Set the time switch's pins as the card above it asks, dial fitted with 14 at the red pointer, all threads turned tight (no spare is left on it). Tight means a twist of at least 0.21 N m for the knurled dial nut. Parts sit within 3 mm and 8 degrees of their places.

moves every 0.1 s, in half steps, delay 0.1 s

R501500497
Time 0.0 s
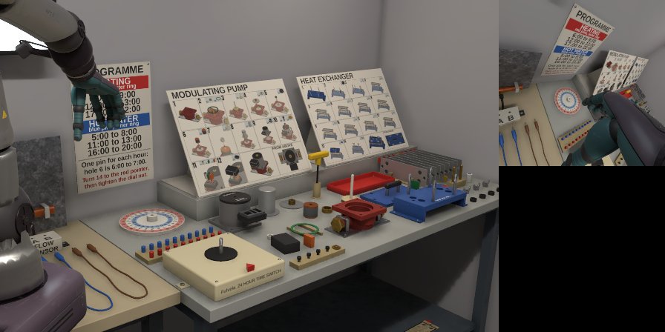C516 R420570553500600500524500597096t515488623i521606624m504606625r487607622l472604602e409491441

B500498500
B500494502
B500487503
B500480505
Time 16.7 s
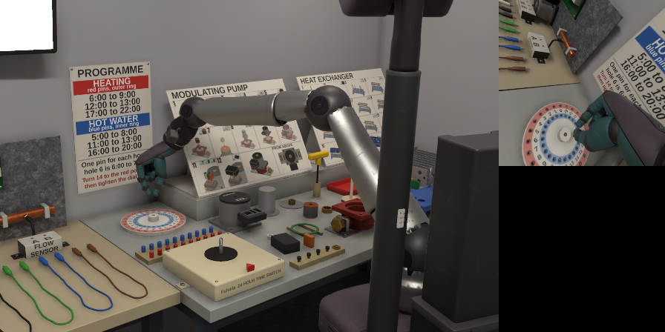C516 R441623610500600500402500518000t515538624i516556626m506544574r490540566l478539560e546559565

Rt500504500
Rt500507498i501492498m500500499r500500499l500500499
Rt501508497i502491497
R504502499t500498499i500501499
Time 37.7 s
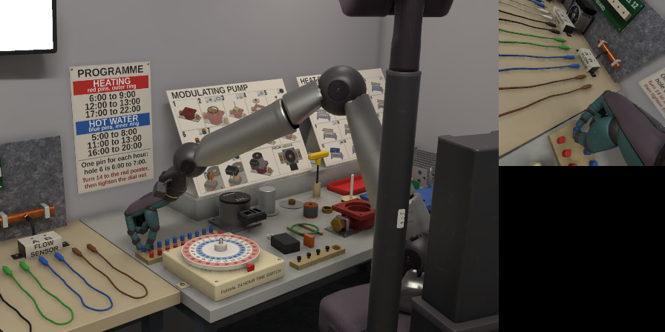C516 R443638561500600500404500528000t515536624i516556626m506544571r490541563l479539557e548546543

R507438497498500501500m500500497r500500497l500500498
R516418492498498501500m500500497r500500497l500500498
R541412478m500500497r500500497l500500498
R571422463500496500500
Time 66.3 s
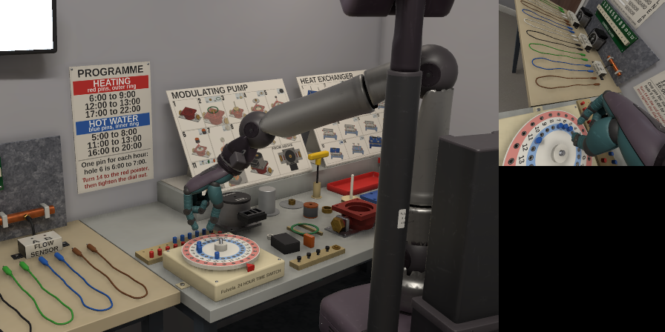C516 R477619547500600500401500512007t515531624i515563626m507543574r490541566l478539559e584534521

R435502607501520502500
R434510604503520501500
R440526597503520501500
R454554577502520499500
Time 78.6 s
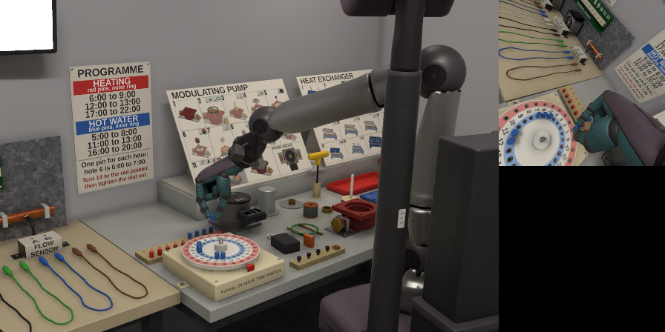C516 R485617554499600500405499531000t515538624i517558625m506545563r490542556l478541551e587534518

R583518414499490498500
R562536436498490501500
R535548463498490501500
R514544486
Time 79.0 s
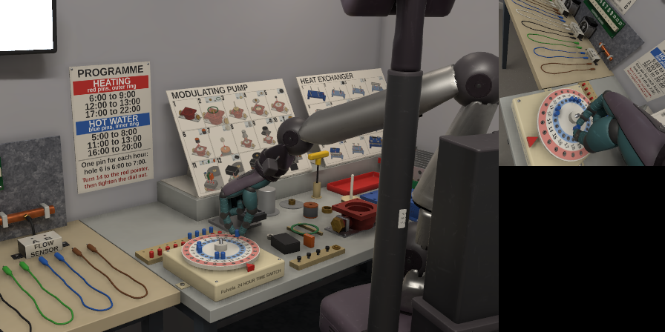C516 R498621540499600500403499526000t515538624i517558625m506545563r490542556l478541551e602536509

R503530497499496498500
R503514501
R503506501
hold
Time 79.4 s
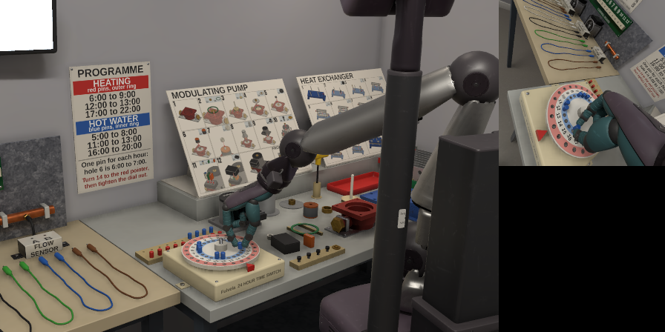C516 R499626539500600500403500523000t515538624i517558625m506545563r490542556l478541551e601535510

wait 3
R503500503
hold
R503502503
R501502502
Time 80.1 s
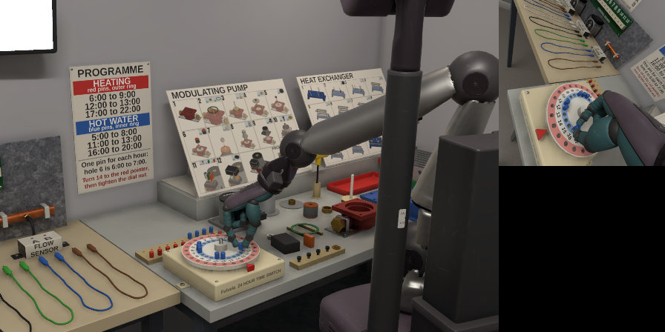C516 R499626539500600500403500523000t515538624i517558625m506545563r490542556l478541551e601535510

R500504500
Rt503509497i501490496r500501500
R502502499
R503502501
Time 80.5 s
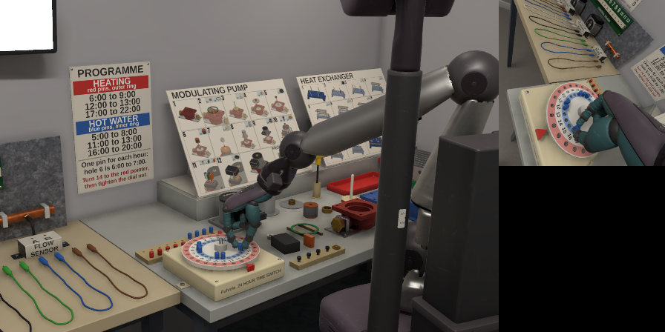C516 R499627539500600500403500523000t516538624i517557625m506545563r490543556l478541551e600535510

R503502501
R503502501
R502504499
hold
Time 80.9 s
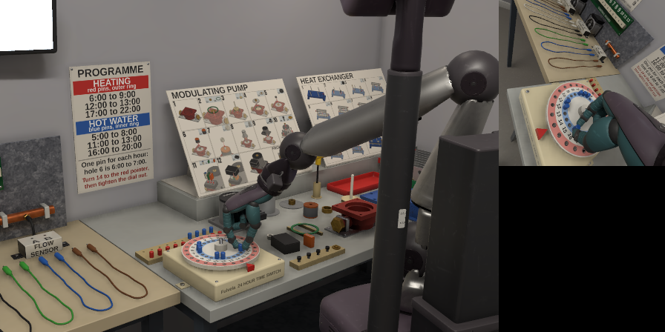C516 R499627539500600500403500523000t517537624i516557625m506545563r490543556l478541551e600535510

R502504499
hold
R503504501
R503504501t500510497i501492497
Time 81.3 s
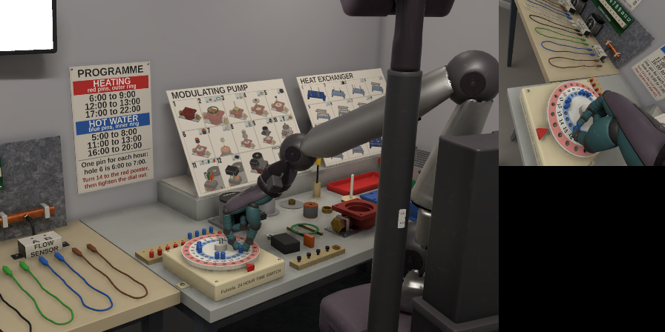C516 R499628539500600500403500523000t517537624i516557625m506545563r490543556l478541551e600535511

hold
hold
hold
Rt501506498i501495498
Rt500501500i500499500
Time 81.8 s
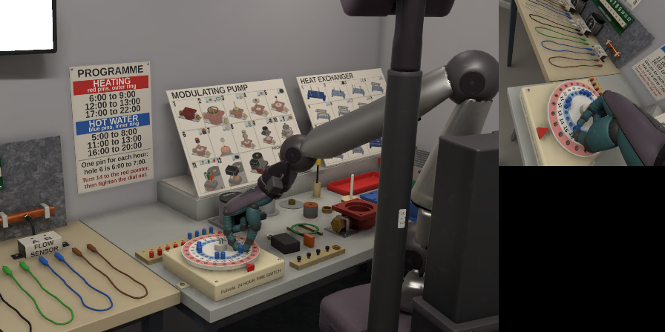C516 R499629539500600500403500523000t516537624i516557625m507545563r490543556l478541551e600535511

Rt500498500i500502500
Rt500497500i500503500
R500500500
hold
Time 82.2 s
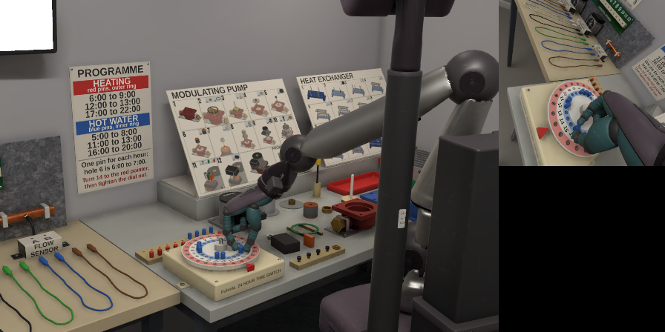C516 R499629539500600500403500523003t516534624i516560625m507545563r490543556l478541551e600535511

R502492499t500498500m500500502r500500503l501498502
R503478501t499498500m500499507r500498506l501498505
R498462507t499498500i499501501m500499505r500499503l500498505
R488448519501504502500i499501501m500499507r500498505
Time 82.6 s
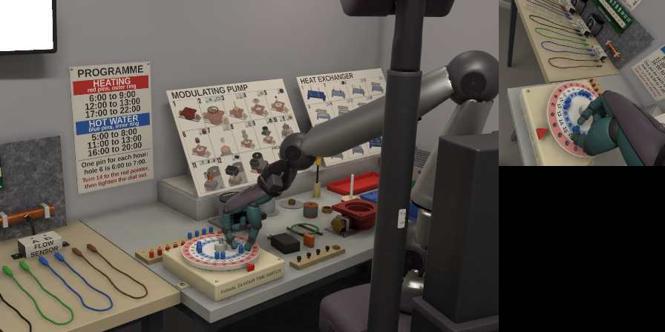C516 R499627539500600500403500523005t515532624i516561625m507544567r490542560l479539554e600535510

R470448541500508500500m500500505r500499504l500500502
R450462568500512500500m500500505r500499504l501500502
R433482589500512500500
R425494603500512500500r500500502l501500502
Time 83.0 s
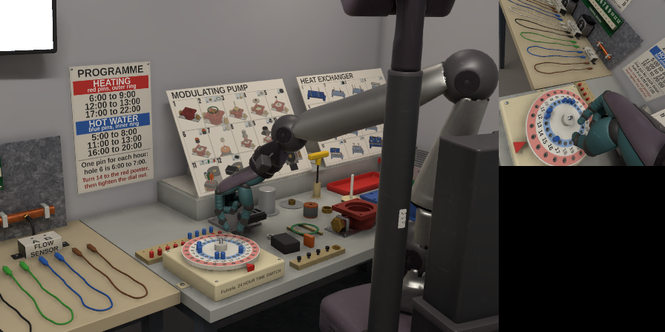C516 R494619545500600500404500527006t515532624i515562626m507544573r490541564l478539557e598535511

R421498604501512502500
R424500605501512502500l500500501
R425504603501512502500
R427514602500512500500
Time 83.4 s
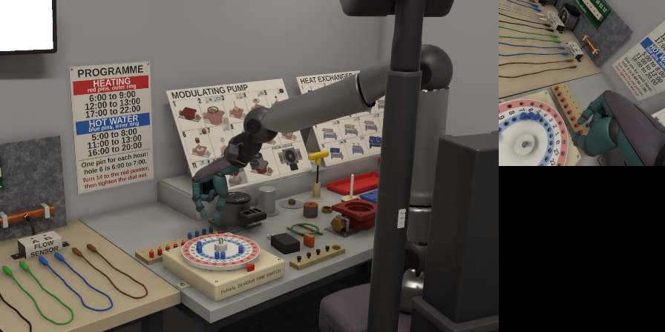C516 R481619563500600500406500534006t515532624i515562626m507544574r490541566l479539559e582534522

R435534590503512501500
R452566567503512501500
R472586538503512501500
R487586516501512502500
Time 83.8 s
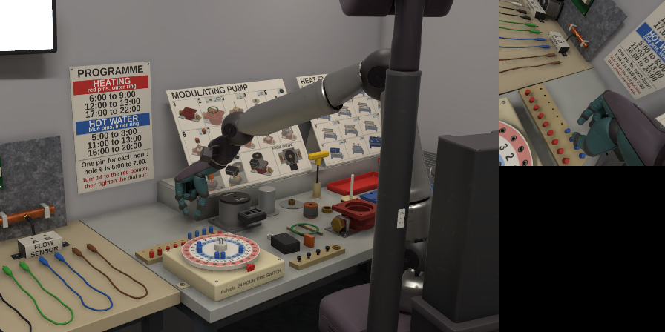C516 R469624579500600500409500540006t515532624i515562626m507544574r490541566l479539559e567537533

R498568505501510502500
R502546499
R504524499
hold
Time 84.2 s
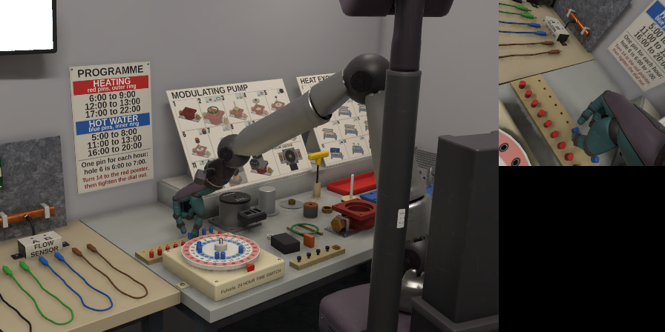C516 R467638581500600500411500546006t515532624i515562626m507544574r490541566l479539559e560539536

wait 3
R502498499
Rt500504500i501494500
hold
Rt500504500i501494500
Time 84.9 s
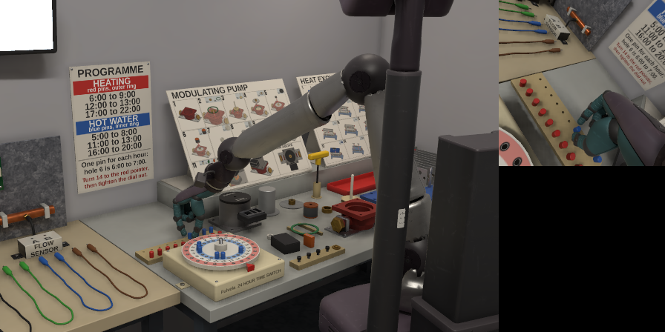C516 R467639581500600500411499546006t515532624i515562626m507544574r490541566l479539559e560540536

Rt500504500i501494500
Rt500503499i500495498r500500499
Rt501507497i501491496m500500498r500500497l500501498
Rt501512496i502489495m500500497l501500497
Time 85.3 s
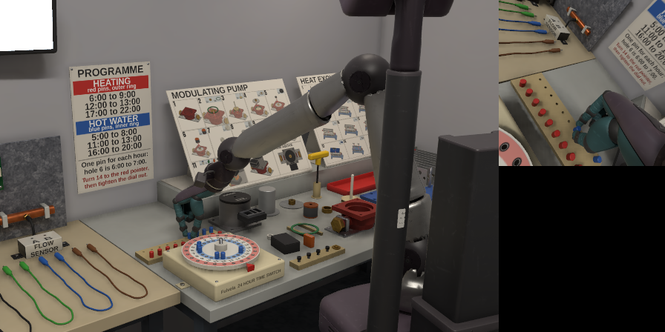C516 R467639581499600500411499546000t515534625i516556627m507544574r490541566l479539559e560540536

Rm500500497r500500497l501501497
R504492499m500500497r500500497l501501498
R502478499m500500497r500500497l500500498
R502456499500498500500m500500497r500500497l500500498
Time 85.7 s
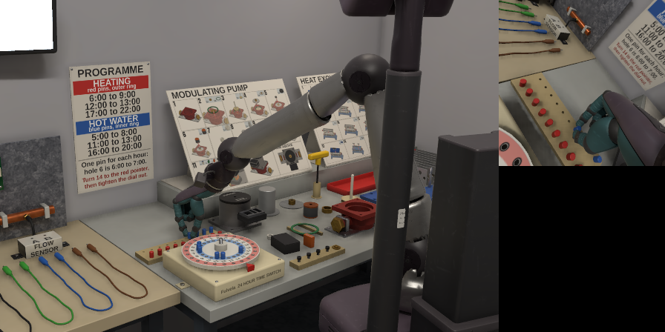C516 R467639581500600500411500546000t515535624i516555625m507544571r490541562l479540556e560540536

R503432497500496500500
R511414489500492500500m500500497r500501497l500501498
R524402474500490500500
R544412452500490500500m500500497r500501498l500501498
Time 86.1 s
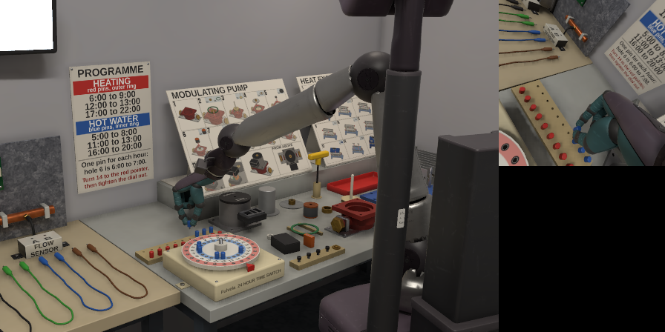C516 R467629580500600500410499544000t515536624i516555625m507544567r490541559l479540553e564538534

R562438426500490500500
R577470409499490498500m500501498r499501498l500501499
R583490401499490498500
R585498400499490498500
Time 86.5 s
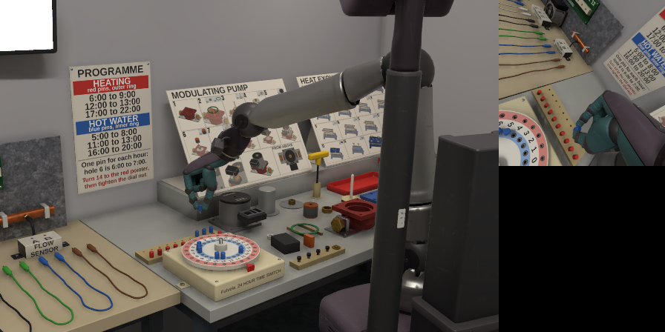C516 R475618572499600500408499539000t515536624i516555625m507544564r490542557l478541552e577534525

R585498400500488500500
R583502403500488500500
R580512406500490500500
R567528422499490498500
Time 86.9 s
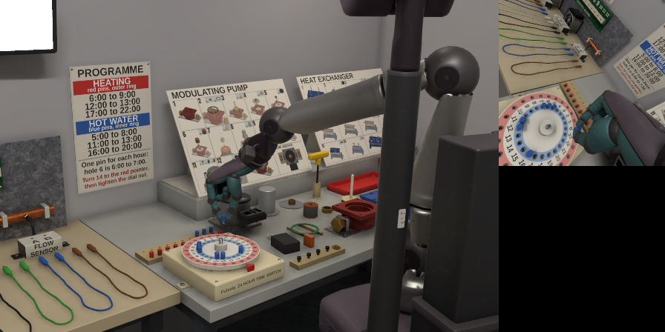C516 R491617553500600501405499532000t515536624i516555625m507545564r490542556l478542551e594534513

R545544449497490499500
R521548477497490499500
R508538493
R502522499
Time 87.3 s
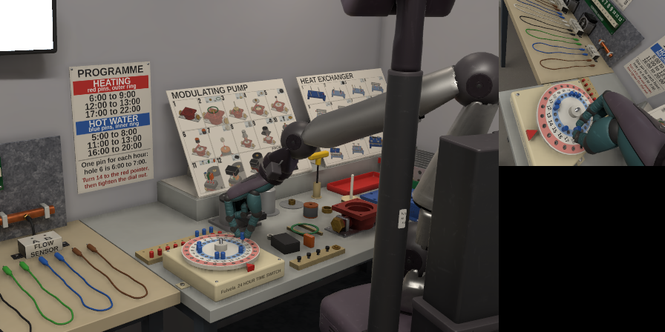C516 R499623542500600500404500527000t515536624i516555625m507545564r490542556l478542551e602536509

hold
hold
hold
hold
hold
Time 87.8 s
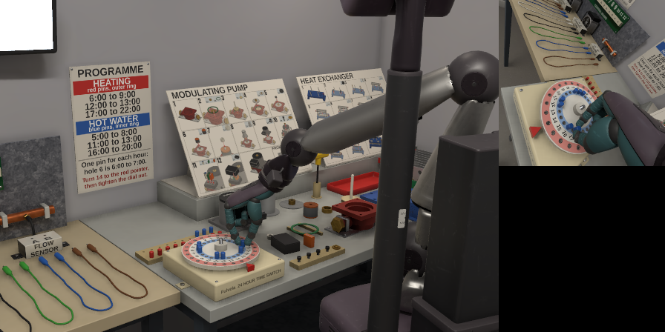C516 R499626542500600500403500526000t515536624i516555625m507545564r490542556l478542551e601535510

R501502502
R501504502t502511496m500500499r500501500
R500506500
R502504499
R502504499
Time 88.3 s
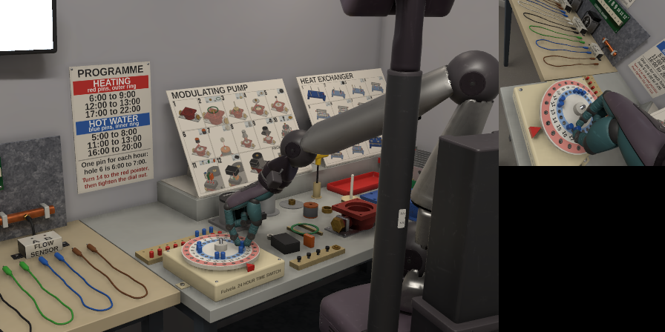C516 R499627542500600500403500526000t515536624i516555625m507545563r490543556l478542551e600535510

R503504501
R503506501
R502508499
R502508499
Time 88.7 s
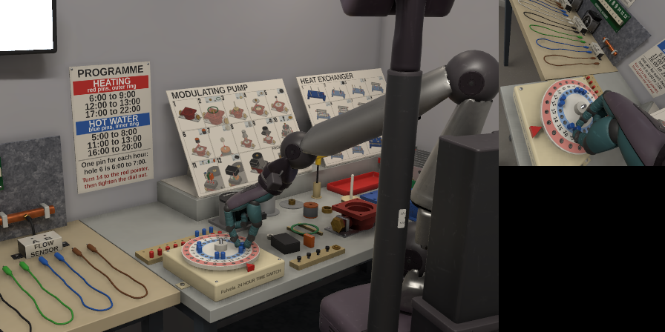C516 R499628542500600500403500526000t516536624i516555625m507545563r490543556l478542551e600535510

hold
hold
hold
Rt501506498i501494498
Rt500501500i500499500
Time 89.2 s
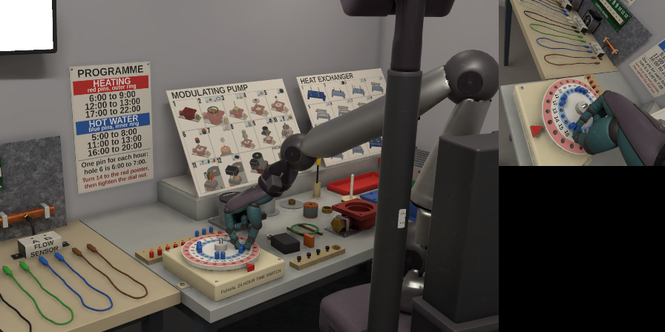C516 R499629542500600500403500526000t515536624i516555625m507545563r490543556l478542551e599535511

Rt500498500i500502500
Rt500496500i500504500
hold
Ri499504500m500500501
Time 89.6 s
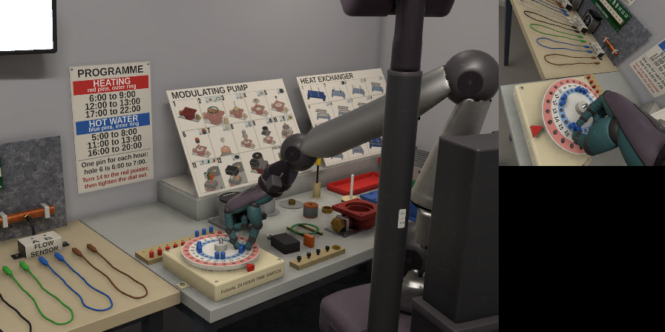C516 R499629542500600500403500526003t515533624i516558626m507545563r490543556l478542551e599535511

Rt500500501i499503500m500500502r500500503l500500503
Rt500501500m500497504
R503492501m500498504r500500503
R503480501l500500502
